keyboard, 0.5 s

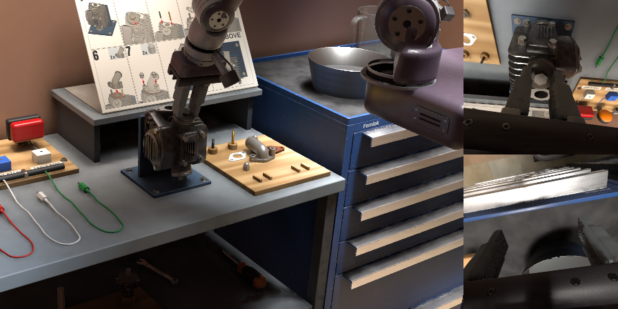R 442 481 1700, 0 100 0, -80 0 -59, 94. L -58 521 1423, -19 94 27, -85 -3 -52, 26. Base. Camera 703, 2 40 92, 100 -6 0

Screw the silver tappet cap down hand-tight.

L> r1 i12 q57 l16
